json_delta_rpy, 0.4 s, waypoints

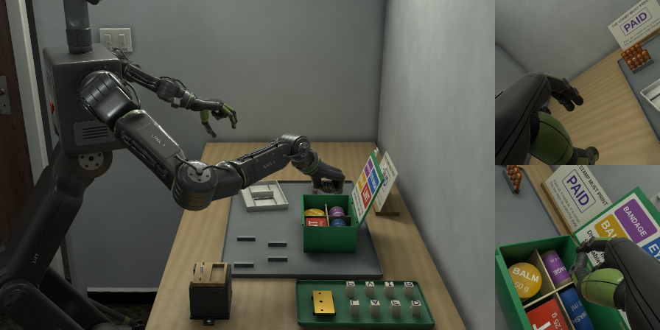R 581 -344 106, 11 3 -99, 98 19 11, 0, tips 33 78 95, 29 110 121, 5 40 64, -10 38 59, -22 37 55. L 480 176 176, 39 -14 -91, -86 30 -42, 58, tips 15 -10 124, 24 -83 125, 6 -83 125, -10 -40 66, -21 -39 60. Base. Camera -183 -1641 778, 36 86 -35, 92 -39 -2

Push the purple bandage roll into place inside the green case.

{"right": {"position": {"x": -1.2, "y": -0.2, "z": -49.3}, "rotation": {"roll": -0.4, "pitch": -0.2, "yaw": -0.5}, "thumb": {"thumb_x": 0.0, "thumb_y": 0.2, "thumb_z": 0.3}, "index": {"index_x": -0.2, "index_y": 0.0, "index_z": 0.3}, "middle": {"middle_x": 0.0, "middle_y": -0.3, "middle_z": 0.1}, "ring": {"ring_x": 0.0, "ring_y": 0.2, "ring_z": -0.2}, "little": {"little_x": 0.4, "little_y": 0.0, "little_z": -0.3}}, "left": {"position": {"x": 0.1, "y": -0.2, "z": 0.0}, "thumb": {"thumb_x": 0.0, "thumb_y": 0.6, "thumb_z": -0.1}, "index": {"index_x": 0.0, "index_y": -0.2, "index_z": 0.0}, "middle": {"middle_x": 0.0, "middle_y": -0.5, "middle_z": -0.1}, "ring": {"ring_x": -0.1, "ring_y": 0.0, "ring_z": -0.1}, "little": {"little_x": -0.4, "little_y": -0.1, "little_z": -0.6}}}
